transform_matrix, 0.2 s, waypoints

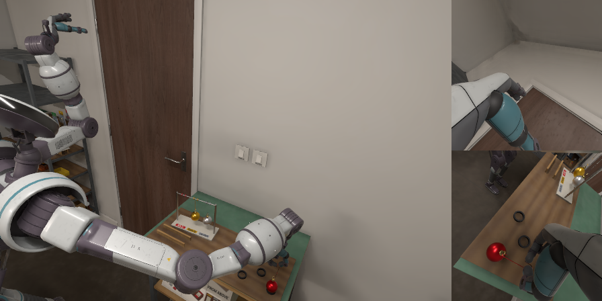R 672 -780 81, 7 -45 -89, -3 89 -45, 0, tips 24 42 133, 27 70 135, 9 55 82. L 592 454 985, 99 -5 12, 0 -92 -40, 119, tips 21 14 152, 30 -130 154, 6 -130 154. Base. Camera -165 -983 1016, 76 48 -43, 56 -82 7
right matrix: -0.997 -0.028 0.072 0.672 -0.057 0.893 -0.446 -0.780 -0.052 -0.449 -0.892 0.081; gripper: 0.000; thumb: 0.024 0.042 0.133; index: 0.027 0.070 0.135; middle: 0.009 0.055 0.082
left matrix: -0.133 0.001 0.991 0.592 -0.399 -0.915 -0.052 0.454 0.907 -0.403 0.123 0.985; gripper: 0.119; thumb: 0.021 0.014 0.152; index: 0.030 -0.130 0.154; middle: 0.006 -0.130 0.154
base: 0.000 0.000 0.000

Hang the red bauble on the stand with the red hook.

right matrix: -0.979 0.048 0.198 0.663 -0.051 0.881 -0.470 -0.783 -0.198 -0.470 -0.860 0.097; thumb: 0.025 0.044 0.131; index: 0.028 0.067 0.134
left matrix: -0.134 0.002 0.991 0.591 -0.399 -0.915 -0.052 0.453 0.907 -0.403 0.123 0.986; thumb: 0.021 0.013 0.152
